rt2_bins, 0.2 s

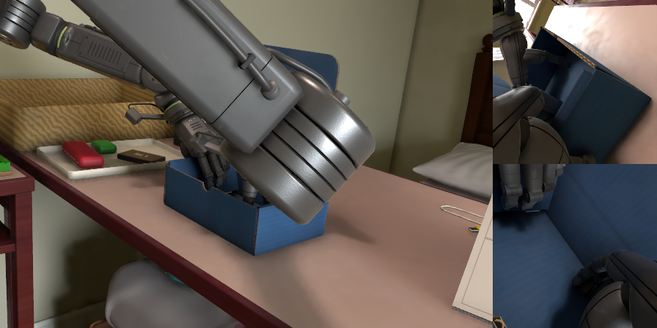R 515 -28 815, 0 1 -100, 92 39 0, 66, tips 12 0 105, 17 78 105, 4 79 105, -11 79 102, -23 80 90. L 507 119 834, 29 -1 -96, 0 100 0, 23, tips 13 -23 104, 17 -59 105, 4 -58 105, -11 -54 102, -23 -54 92. Base. Camera -1 -614 1124, 61 74 -27, 79 -61 10

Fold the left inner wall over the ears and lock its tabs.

0 128 128 127 128 128 128 47 128 128 128 128 128 128 128 128 128 128 128 128 128 128 128 128 128 128 128 128 128 191 128 129 128 128 127 129 128 128 128 128 128 128 128 128 128 128 128 128
